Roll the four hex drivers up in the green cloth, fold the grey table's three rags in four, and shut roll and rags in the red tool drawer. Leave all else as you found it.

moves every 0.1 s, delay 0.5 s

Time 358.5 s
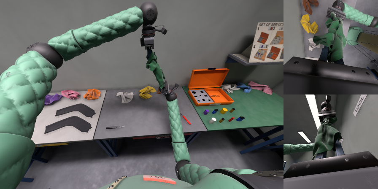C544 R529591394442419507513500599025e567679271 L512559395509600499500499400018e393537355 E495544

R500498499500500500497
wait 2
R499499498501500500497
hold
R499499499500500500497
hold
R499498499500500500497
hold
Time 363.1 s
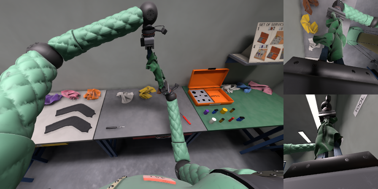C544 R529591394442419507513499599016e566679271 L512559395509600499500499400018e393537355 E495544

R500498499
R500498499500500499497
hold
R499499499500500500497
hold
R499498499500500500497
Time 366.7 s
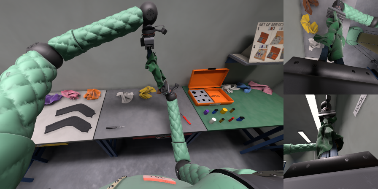C544 R529591394442419507513500599002e566679271 L512559395509600499500499400018e393537355 E495544

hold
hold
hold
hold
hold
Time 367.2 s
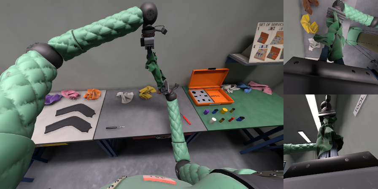C544 R529591394442419507513500599002e566679271 L512559395509600499500499400018e393537355 E495544

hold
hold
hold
R500499498
R501499498
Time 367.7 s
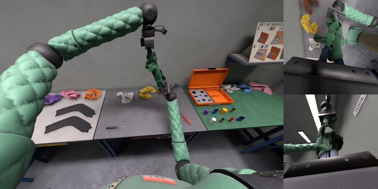C544 R529591394442419507513500599002e566679271 L512559395509600499500499400018e393537355 E495544

R502499498
R505499499
R507499499
R509500499
R509500498
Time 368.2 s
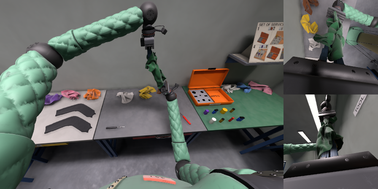C544 R529591394442419507513500599002e567679271 L512559395509600499500499400018e393537355 E495544

R508501498
R507501498
R506501499
R505501499
R505502499e505499505
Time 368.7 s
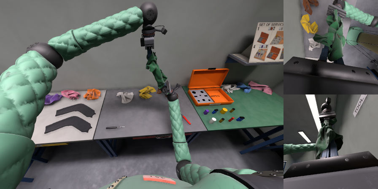C544 R533591394442419507513500599002e568679271 L512559395509600499500499400018e393537355 E495544

R504502498
R504502498
R503502498
R502503499
R502503499
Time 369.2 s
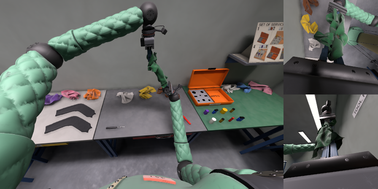C544 R536592394442419507513500599002e570679270 L512560395509600499500499400018e393537355 E495544

R501502499
hold
hold
hold
hold
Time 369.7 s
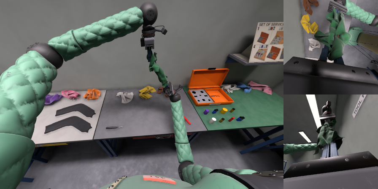C544 R538594394441419507513499599002e571679270 L512560395509600499500499400018e393537356 E495544

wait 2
R501501499
hold
R502502499
R503503498
R503504498
R502503497
R502501496
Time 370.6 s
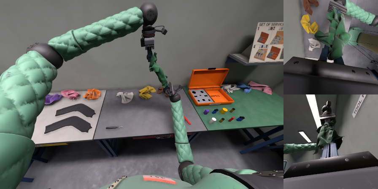C544 R538594394441419507513499599002e571679270 L512560395509600499500499400018e393538356 E495544

R502500495
R501499493
R500499492
R500499491
R500498491
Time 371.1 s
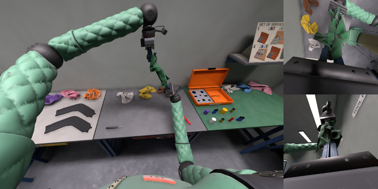C544 R539596393441419507513500599002e571679269 L512560395509600500500500400017e393538355 E495544

R499497491
R498496491e501500499
R496494490e501500499
R495493490
R494493490
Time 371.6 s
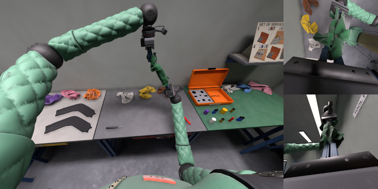C544 R539595390441419507513500599002e571680266 L512560395509600499500499400017e393538356 E495544

R494493491
R495494494
R497496496 L499498499501500500500
R498497497
hold
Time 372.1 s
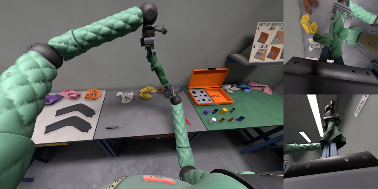C544 R537593386442419507513500599002e571680263 L512559395509600499500499400017e392537356 E495544

L500499498
hold
hold
hold
hold
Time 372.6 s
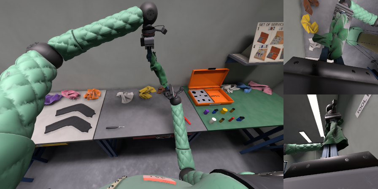C544 R536591384442419507513500599002e570681262 L512559395509600500499500400017e393537356 E495544

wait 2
R499499500
R499499501
R498498503
R498498505
R497498507
R497499508
R497499508
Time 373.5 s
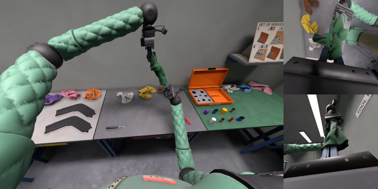C544 R536591385442419507513500599002e570680262 L512559395509600500500500400017e393537356 E495544

R497498507
R498498504
R499498502500500500512
R499499500e503498507 L499498498
hold
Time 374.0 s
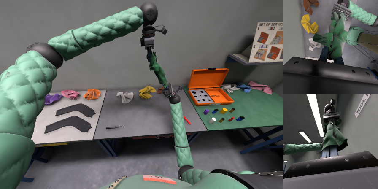C544 R535591388442419507513500599002e569680266 L512559395509600500500500400017e393537356 E495544

hold
hold
hold
hold
R501501499
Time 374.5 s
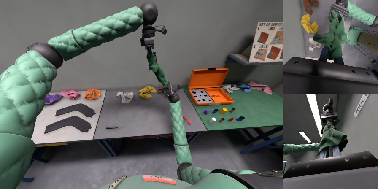C544 R534591390442419507513500599014e570679268 L512559395509600500500500400017e393537355 E495544

R502504499500500500504
R505510499
R507515500500500500507
R508520500
R508520501501500500503
R506516501502502500500
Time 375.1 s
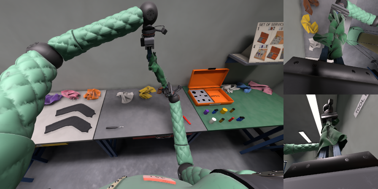C544 R535592391442419507513500599015e570679267 L512559395509600500500500400017e393537356 E495544

R503510501503504500500e498499504
R501507500506509500500
R500504500509513499500
R499503500511515499500
R498502500511515500500
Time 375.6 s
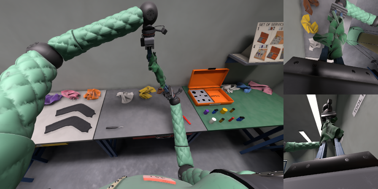C544 R539602391442419507514499599025e569680265 L512559395509600500500500400017e392537356 E495544

R499503500511515500500
R499502500510515500500
R500502500510515500500e483499507
R499501500511515500500
R499501500511515499500
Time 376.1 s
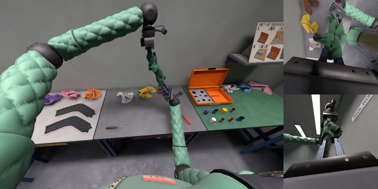C544 R539605392443418507534484593025e561680265 L512559395509600500500500400017e393537356 E495544

R498501500511515500503
R499501500510515500500
R498500500511516500500
R498500500511515499500
R498500500510515500500e488496509
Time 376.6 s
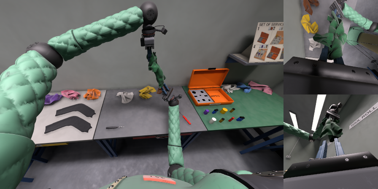C544 R539607393444417507557468576025e551680267 L512559395509600500500500400017e393537356 E495544

R499500500510515500500e496498507
R499499499510515500500e498498507
R499499499510514500500e502498507
R498499500509512500500
R498499500506508500500e503499507
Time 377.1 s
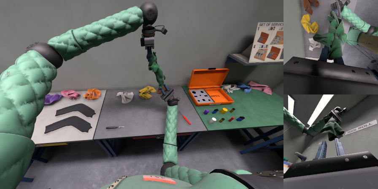C544 R538608393446416506574456551028e542678268 L512559395509600500500500400017e393537355 E495544

R498498499503505500500e507500506
hold
hold
hold
hold
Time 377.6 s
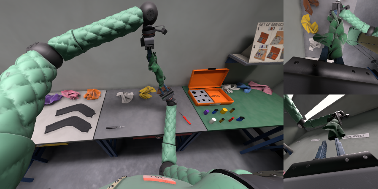C544 R537608394447415505583450525028e541678269 L512559395509600500500500400017e393537356 E495544

hold
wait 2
R501499499
hold
hold
R500498499501500500500
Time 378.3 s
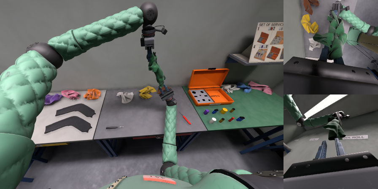C544 R537608394447415505583449523028e543678269 L512559395509600500500500400017e393537355 E495544

hold
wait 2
R498498499500500501500
R497498499500500502500
Re507500505
Re521502504
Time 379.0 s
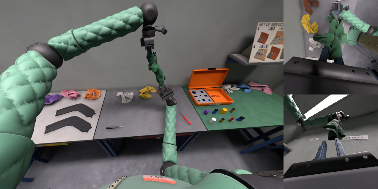C544 R538608394447415505583449523028e543678269 L512559395509600500500500400017e393537355 E495544

Re527502503
Re525501504
R497499500501500502500
R493498501502500506497
R488496502503500509500e467494512
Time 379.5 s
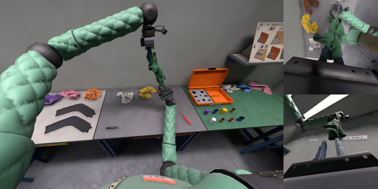C544 R537608394449414505584451523028e546679269 L512559395509600500500500400017e393537355 E495544

R487496502503499510500e473494512
R488496501503499511497e487496511
R493496500503499512500e499498509
R497495499502500508500e501498508
R498495499501500504500e500498508
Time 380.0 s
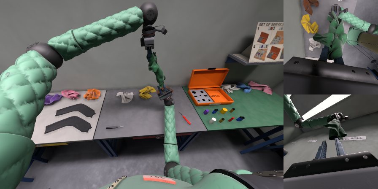C544 R535608395455411503587456522027e544678269 L512559395509600500500500400017e392537356 E495544

R497495498
R497494498
R498493499
R498492499
R498490498
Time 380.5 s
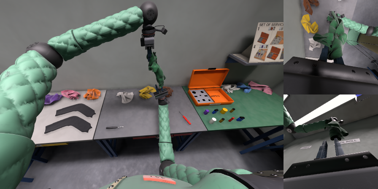C544 R531606395469405499593469521024e541678271 L512559395509600500500500400017e393537355 E495544

R498489498
R499488498
R500488498
R500487497e503498507
R500486497e503499507
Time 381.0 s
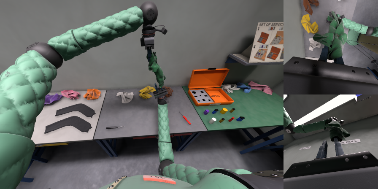C544 R530603395469405499593469522024e540677271 L512559395509600500500500400017e393537355 E495544

R500486497e502498507
R500488497
R500490497
R500493498
R500495499
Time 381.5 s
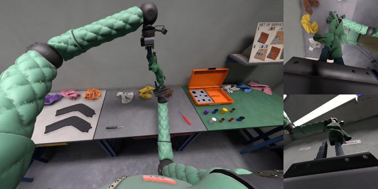C544 R529597395469405499593469522024e540677272 L512559395509600500500500400017e393537355 E495544

hold
hold
hold
hold
R500498498
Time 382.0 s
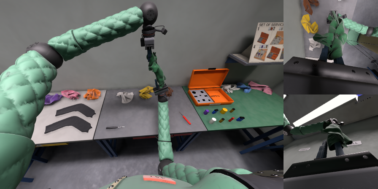C544 R529593394469405499593469522024e540677272 L512559395509600500500500400017e393537355 E495544

R500497498
R500495498
R500494499
R499493498
R499493498
R499494498
R500496499
hold
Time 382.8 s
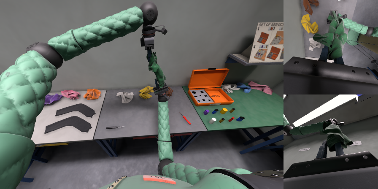C544 R529592394469405499593469521024e539677272 L512559395509600500500500400017e393537355 E495544

hold
hold
R500498498
hold
hold
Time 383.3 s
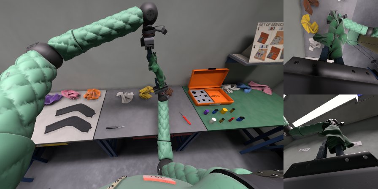C544 R529590394469405499593469522024e539677273 L512559395509600500500500400017e393537355 E495544

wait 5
R501499499500500500497
hold
hold
R500498499500500500497
hold
R500498498500500500497
hold
hold
R500499499
